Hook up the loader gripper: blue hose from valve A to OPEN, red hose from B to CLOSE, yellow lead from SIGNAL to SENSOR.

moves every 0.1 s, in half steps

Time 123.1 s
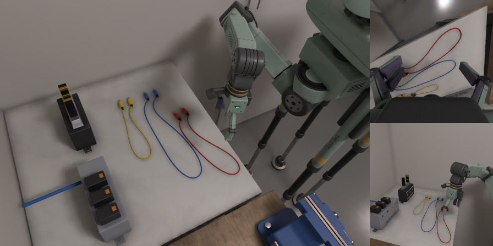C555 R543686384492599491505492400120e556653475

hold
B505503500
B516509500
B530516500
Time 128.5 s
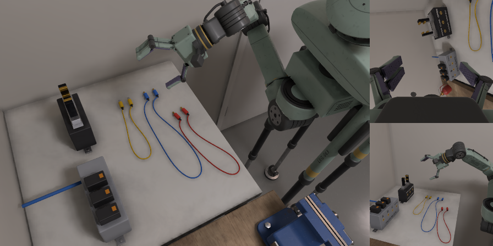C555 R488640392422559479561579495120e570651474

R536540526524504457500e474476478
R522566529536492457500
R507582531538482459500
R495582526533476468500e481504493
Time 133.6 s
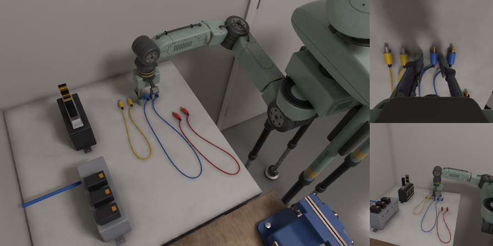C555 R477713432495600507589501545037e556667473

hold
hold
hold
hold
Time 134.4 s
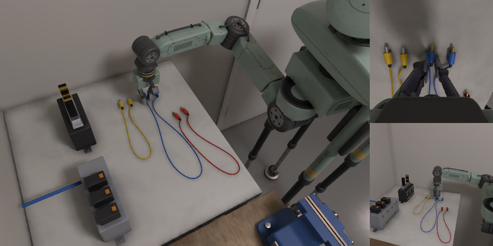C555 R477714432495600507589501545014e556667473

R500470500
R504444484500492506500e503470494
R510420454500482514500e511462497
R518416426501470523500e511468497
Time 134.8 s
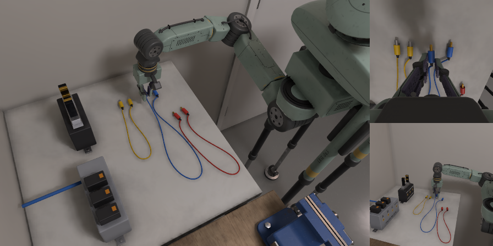C555 R478703428490599507586505551016e557662472

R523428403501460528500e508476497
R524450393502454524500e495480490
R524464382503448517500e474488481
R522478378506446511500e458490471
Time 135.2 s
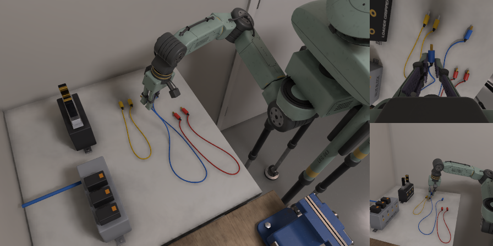C555 R483691405472596502563517576014e556657470

R522488378507444507500e448490462
R523494379507444504500e444490455
R522498375507442501500e436490445
R521500379507444501500e436492440
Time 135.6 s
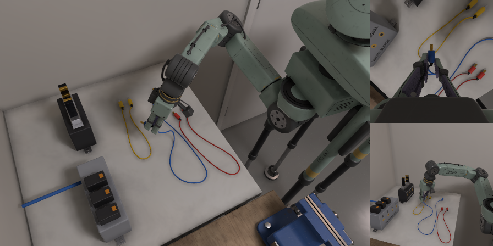C555 R487689379468595496526513596014e544654460

R522502378508444500500e433494431
R522506378510444498500e433494423
R521510379508448497500e437494415
R521516376510450493500e436496401
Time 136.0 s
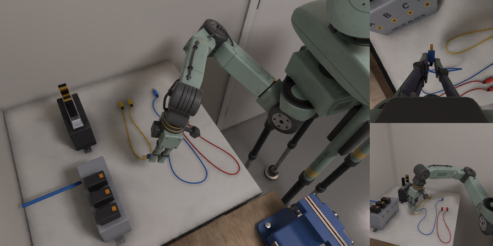C555 R492690352473596490485506599014e529653444

R519524381512454487500e439502393
R510528391512460484500e447506393
R497530410511470486500
R483528434507482487500
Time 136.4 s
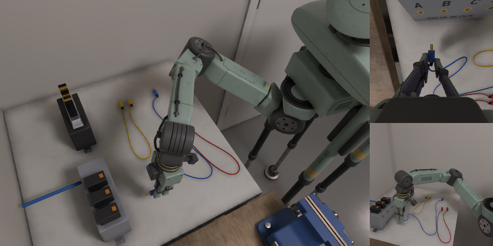C555 R494696329486599493457500590014e518653420

R472522460503492491500
R470514480501498496500
R474506489
R480500492
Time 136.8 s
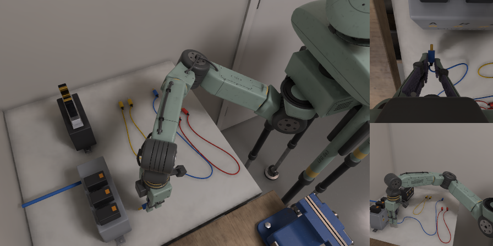C555 R488699323491599495454500589014e515656412

R486500495
R490500496
R493500496
hold
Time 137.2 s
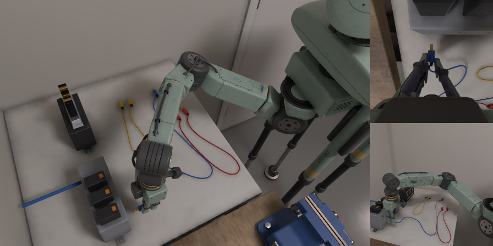C555 R486699322491599495454500589014e514657410

hold
hold
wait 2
R496502499
R491504497499500501500
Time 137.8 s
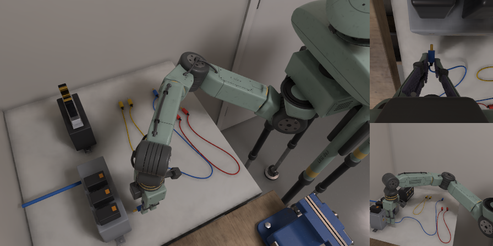C555 R485699322491599495454500589014e514657410

R490504496
R490504496499500504500
R489504495499500504500
R490504496
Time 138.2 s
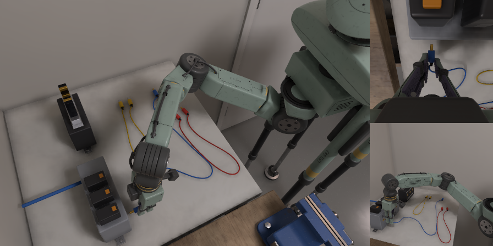C555 R483700321488599494454500589014e514658410

R490504496499500501500
R491506495
R491506495
R490504496
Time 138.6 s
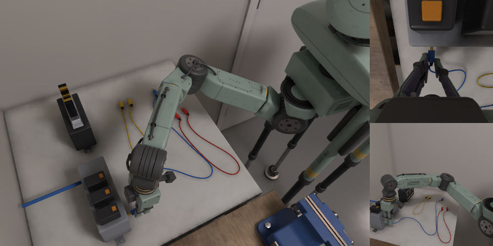C555 R481701320488599494454500589014e514658409

R490502496
R487500493
R483500492
R479500491
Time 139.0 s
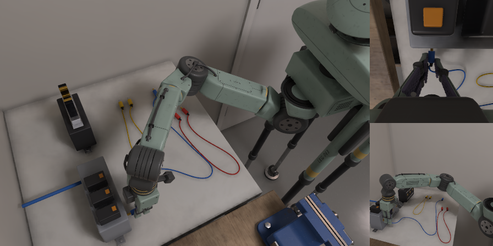C555 R481701319490599494454500589014e513659407

R476502488
R476504488
R477504489
hold
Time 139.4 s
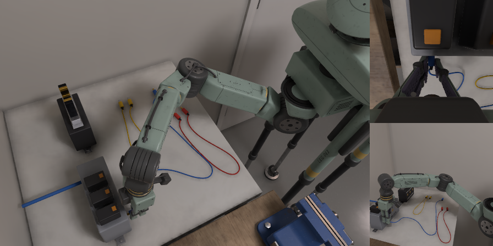C555 R478700318489599494454500589014e513659405

R489506495499500501500
hold
hold
R496504499
R499504501
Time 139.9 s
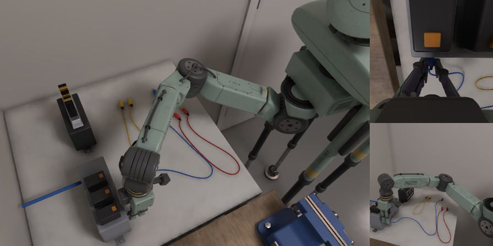C555 R478700318488599494454500589014e513659405

hold
hold
R500500500500500500500
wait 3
R500500500500500500514
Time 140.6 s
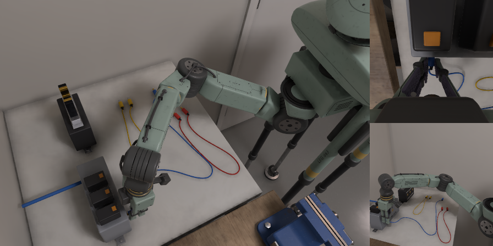C555 R478700318488599493454500589014e513659406

R500500500500500500507
hold
hold
hold
R503502503
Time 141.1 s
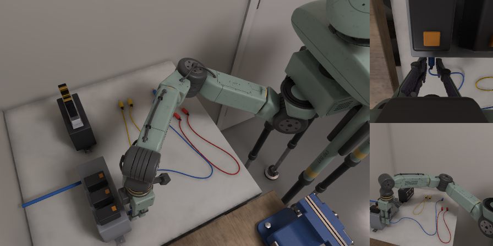C555 R478700318488599493454500589021e513659406

R509504505501500499500
R509504505
hold
hold
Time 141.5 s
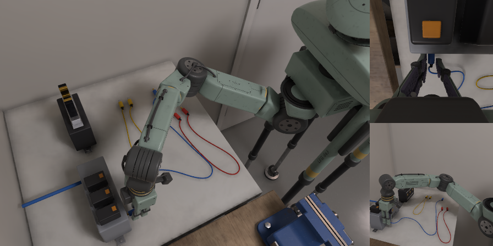C555 R479701319488599494454500589021e513659407

R500500500500502500479
hold
R500500500500500500500
hold
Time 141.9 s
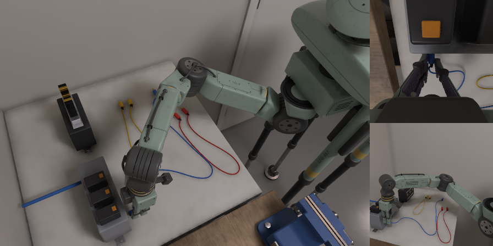C555 R479701319488599494455500589014e513659407

hold
hold
hold
R496500499
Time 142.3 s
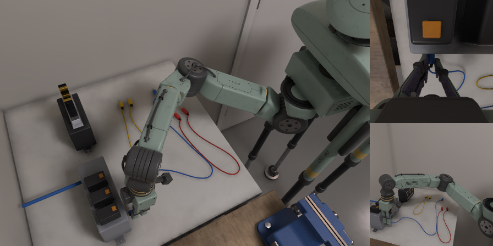C555 R479701319488599494454500589014e513659407

R491500497
R489500495
R486500495
R484500493
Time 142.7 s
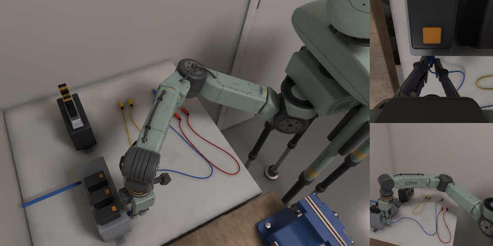C555 R478701318489599494454500589014e513660405

R486500495
hold
R487500496
hold
hold
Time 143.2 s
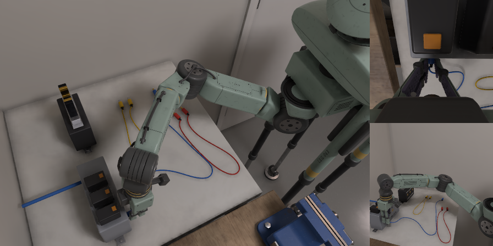C555 R478701318490599495454500589014e513660404

R493500499
R499500501
R501500501
R503500503
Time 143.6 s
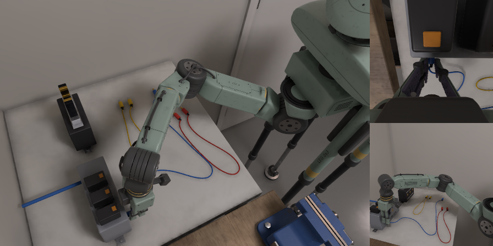C555 R478701318488599494454500589014e513660405

hold
hold
R500500500500500500500
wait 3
R501500501500500500530
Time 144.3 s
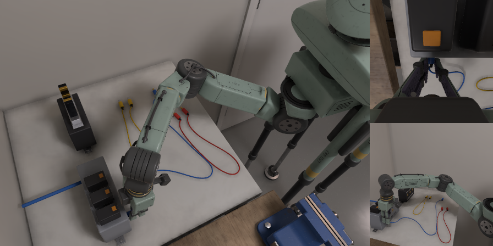C555 R478701318488599493454500589013e513660406

hold
hold
hold
hold
